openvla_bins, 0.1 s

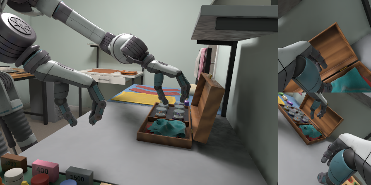R -155 69 530, 11 96 26, 96 -17 22, 30, tips 22 33 153, 30 83 154, 5 83 154. L 135 25 759, 22 96 14, -95 18 27, 45, tips 21 -26 153, 30 -91 154, 6 -91 154. Camera 1096, 6 -97 -22

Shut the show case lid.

128 128 128 128 128 128 65 128 128 128 128 128 128 128 128 128 131 121 132 126 130 119 96 128 128 128 128 128 128 128 128 128
